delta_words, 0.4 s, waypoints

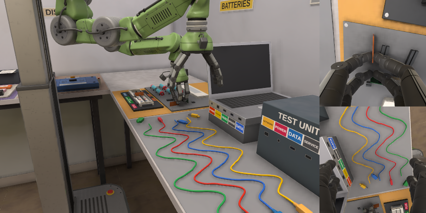R 105 171 719, 0 100 0, -99 0 -12, 126, tips 18 -74 147, 18 74 147, -18 74 147, -18 -74 147. L 89 331 1053, 9 99 5, -46 0 89, 0, tips 18 7 147, 18 -7 147, -18 -6 147, -18 8 146. Base. Camera 356, 0 33 95, 100 1 0

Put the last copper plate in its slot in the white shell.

R right 0i500500500m500500500 L up 11t500493497i500509496m500507497r500493498 B500500500
